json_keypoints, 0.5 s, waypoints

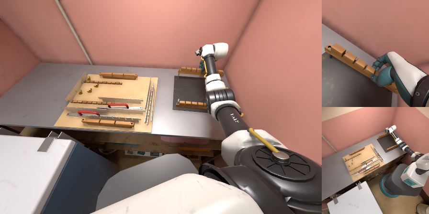R 631 -538 100, 2 2 -100, 91 -41 1, 13, tips 15 32 124, 23 60 125, 6 60 126, -10 43 56, -22 41 51. Base. Head -19 53. Camera 77 -30 609, 54 -20 -81, -33 -94 1
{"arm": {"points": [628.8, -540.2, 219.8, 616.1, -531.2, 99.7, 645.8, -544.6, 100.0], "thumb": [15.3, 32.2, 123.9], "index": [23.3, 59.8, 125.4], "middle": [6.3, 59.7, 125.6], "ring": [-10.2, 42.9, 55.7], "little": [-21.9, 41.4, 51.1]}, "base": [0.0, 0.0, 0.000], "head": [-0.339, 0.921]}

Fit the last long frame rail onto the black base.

{"arm": {"points": [629.1, -538.5, 215.1, 621.2, -532.5, 95.1, 639.4, -540.8, 95.2], "thumb": [17.4, 50.0, 117.2], "index": [21.8, 50.2, 122.1], "middle": [5.8, 51.6, 122.2], "ring": [-9.6, 41.7, 56.7], "little": [-21.2, 40.5, 51.9]}, "base": [0.3, 0.5, 0.000]}
